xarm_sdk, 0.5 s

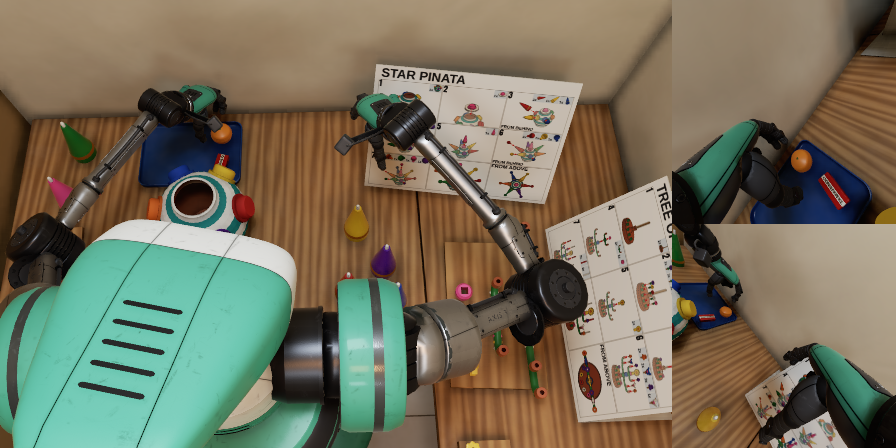R 462 -233 303, 0 -1 -100, 94 34 0, 96, tips 15 -12 123, 23 106 124, 6 106 125, -10 40 66, -21 39 60. L 616 108 125, -1 0 -100, -92 39 1, 66, tips 15 -6 125, 24 -87 125, 6 -87 125, -10 -40 66, -21 -39 60. Base. Camera -131 -160 1312, 38 0 -92, -2 -100 0
right.set_servo_cartesian([462.4, -232.8, 302.6, -179.9, 0.4, 109.8])
right.set_gripper_position(850)
right.move_thumb(15.1, -12.3, 123.0)
right.move_index(23.2, 105.5, 124.3)
right.move_middle(6.1, 106.3, 125.3)
right.move_ring(-10.1, 40.0, 66.3)
right.move_little(-21.5, 38.9, 59.8)
left.set_servo_cartesian([615.5, 107.7, 124.6, 179.2, -0.2, -112.7])
left.set_gripper_position(585)
left.move_thumb(15.0, -6.2, 124.5)
left.move_index(23.8, -87.2, 125.4)
left.move_middle(6.2, -87.4, 125.0)
left.move_ring(-9.8, -39.8, 65.6)
left.move_little(-21.3, -38.9, 59.5)
base.move(0.0, 0.0, 0.0)

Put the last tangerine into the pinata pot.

right.set_servo_cartesian([462.2, -232.9, 302.6, -179.9, 0.3, 109.8])
right.move_thumb(14.9, -12.0, 123.1)
right.move_index(23.1, 105.7, 124.2)
right.move_middle(6.2, 106.3, 125.3)
right.move_ring(-10.1, 40.7, 65.9)
right.move_little(-20.9, 38.9, 60.0)
left.set_servo_cartesian([650.1, 103.9, 93.0, 179.7, 0.5, -109.6])
left.set_gripper_position(586)
left.move_thumb(15.0, -6.0, 124.5)
left.move_middle(6.1, -86.8, 125.0)
left.move_ring(-9.9, -39.9, 65.4)
left.move_little(-20.9, -39.0, 58.9)
